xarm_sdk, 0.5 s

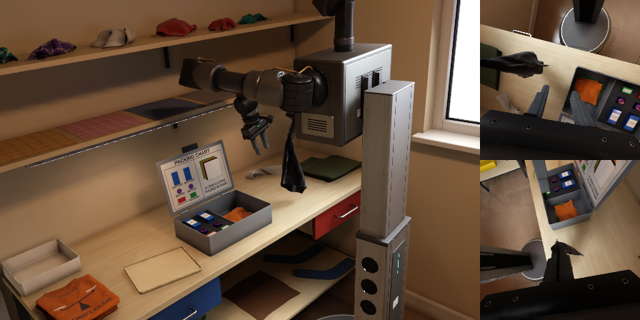R 379 -160 1114, 10 56 -82, 98 -19 0, 2. L 404 14 1106, -13 -25 -96, 7 96 -26, 40. Base. Camera -683 1385 1746, 62 -70 -36, -77 -64 -7
right.set_servo_cartesian([378.9, -160.4, 1113.7, -180.0, -34.6, 79.3])
right.set_gripper_position(14)
left.set_servo_cartesian([403.8, 13.9, 1105.6, -165.0, -6.1, 174.5])
left.set_gripper_position(310)
base.move(0.0, 0.0, 0.0)

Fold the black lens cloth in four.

right.set_servo_cartesian([378.0, -159.6, 1135.4, -179.8, -21.8, 79.3])
right.set_gripper_position(34)
left.set_servo_cartesian([403.9, 21.0, 1089.3, -159.9, -14.5, 192.1])
